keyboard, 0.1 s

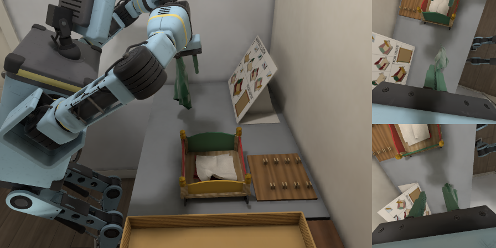R -18 429 930, 12 98 15, -99 11 4, 40. L -51 397 1115, 20 93 -30, -98 20 -4, 2. Base. Camera 1527, -4 58 81, 100 7 0

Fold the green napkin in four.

R> a1 f4 s1 i3 L> a1 r1 w1 i1 x2
